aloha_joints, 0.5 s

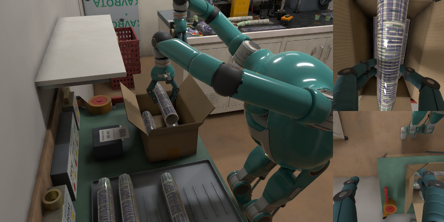R joints 133 108 -75 113 119 -114 -50, 354 -383 283, 0 -2 -100, 0 100 -2, 126, tips 0 -75 146, 12 74 147, -12 74 147. L joints 134 20 -80 61 -70 95 70, 498 -113 189, 0 1 -100, 100 0 0, 46, tips 0 31 145, 12 -32 147, -12 -32 147. Torso joints 411. Base. Camera 700 753 727, -20 -81 -56, -97 24 0
[2.331, 0.353, -1.398, 1.064, -1.223, 1.660, 1.228, 0.36, 0.000, 0.031, 0.145, 0.012, -0.032, 0.147, -0.012, -0.032, 0.147, 2.330, 1.877, -1.314, 1.973, 2.082, -1.991, -0.870, 1.00, 0.000, -0.075, 0.146, 0.012, 0.074, 0.147, -0.012, 0.074, 0.147, 0.411, 0.000, 0.000, 0.000]

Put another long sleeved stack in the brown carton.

[2.185, 0.338, -1.471, 1.177, -1.320, 1.496, 1.291, 0.25, 0.000, 0.023, 0.144, 0.012, -0.025, 0.146, -0.012, -0.025, 0.146, 2.330, 1.878, -1.314, 1.973, 2.082, -1.992, -0.870, 1.00, 0.000, -0.075, 0.146, 0.012, 0.074, 0.147, -0.012, 0.074, 0.147, 0.411, 0.000, 0.000, 0.000]
